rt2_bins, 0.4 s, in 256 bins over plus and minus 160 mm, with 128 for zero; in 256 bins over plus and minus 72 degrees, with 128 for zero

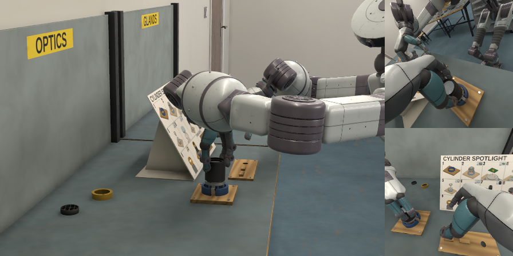R 623 52 144, 0 54 -84, 100 1 1, 48, tips 21 11 153, 21 104 155, 8 55 93. L 623 254 102, 0 1 -100, 41 91 1, 56, tips 23 -18 153, 34 -94 155, 9 -95 155. Base. Camera 149 1928 600, 30 -93 -22, -95 -31 1

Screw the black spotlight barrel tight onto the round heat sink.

0 128 128 128 128 128 128 152 128 128 128 128 128 128 128 128 128 129 127 128 128 128 161 111 128 132 128 128 123 128 128 124 128 128 128 128
